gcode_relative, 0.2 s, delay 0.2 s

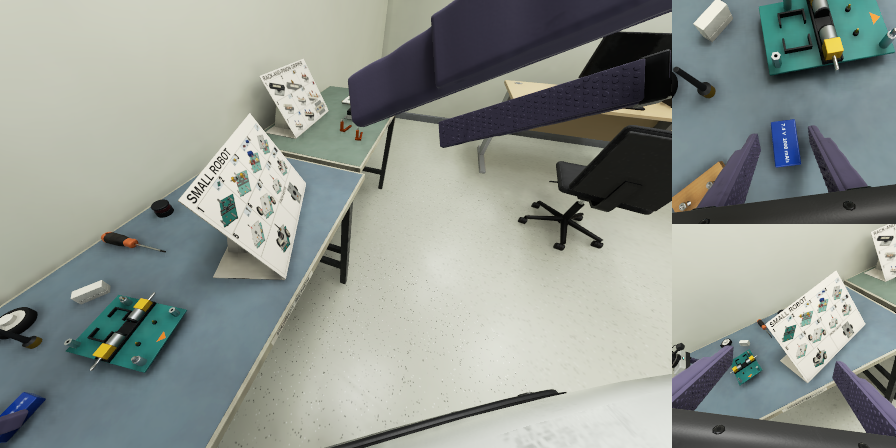R 301 -115 1308, 60 62 -50, 48 -78 -40, 128. L 293 523 890, 39 -19 -90, -42 -91 1, 62. Base. Camera 149 -16 1371, 68 -14 -72, -20 -98 0

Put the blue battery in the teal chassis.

T2 G91 G1 X-0.1 Y-0.2 Z-2.8
